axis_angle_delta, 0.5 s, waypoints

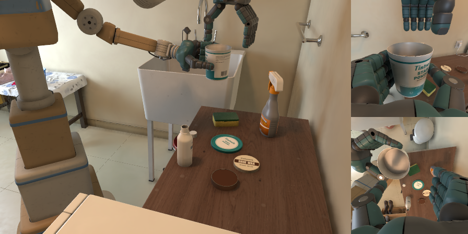R 690 -228 326, -1 0 -100, 61 -80 0, 127, tips 0 -78 180, 43 75 184, 14 75 184, -14 75 184, -43 75 184. L 693 -149 211, 49 -87 -8, -87 -49 0, 90, tips 0 60 180, 43 -56 184, 14 -56 184, -14 -56 184, -43 -56 184. Camera 82 -1032 523, 38 80 -47, 90 -44 -1

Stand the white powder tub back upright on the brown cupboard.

right position: 0.5 7.3 1.7; rotation: -0.02 -0.11 -0.99 7.0; gripper: 12.8; thumb: 0.0 -0.1 0.0; index: 0.0 0.0 0.0; middle: 0.0 0.0 0.0; ring: 0.0 0.1 0.0; little: 0.0 0.0 0.0
left position: 0.0 0.0 0.1; rotation: -0.70 -0.69 -0.19 0.1; gripper: 7.5; thumb: 0.0 -2.8 -0.3; index: 0.0 1.5 -0.1; middle: 0.0 1.5 -0.1; ring: 0.0 1.5 -0.1; little: 0.0 1.4 -0.1
